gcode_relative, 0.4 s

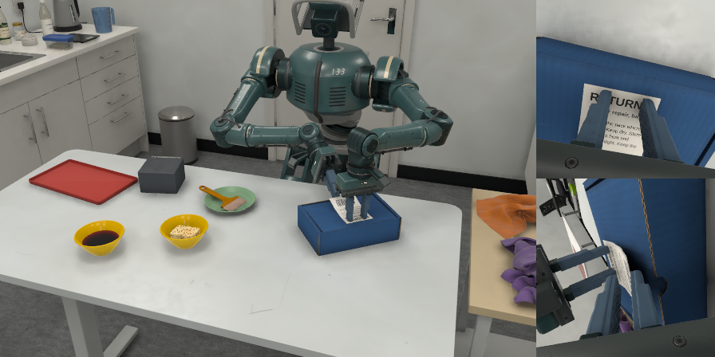R 498 171 98, 68 57 -46, -35 -30 -89, 12. L 575 249 83, 1 -1 -100, 65 -76 1, 30. Base. Camera 1757 496 811, -82 -34 -46, -38 93 -2

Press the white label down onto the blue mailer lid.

T1 G91 G1 X-22.0 Y-51.2 Z37.7 A-0.2 B0.2 C2.3 S54.4
T2 G91 G1 X-9.6 Y-7.1 Z16.7 A0.0 B0.0 C0.0 S29.9
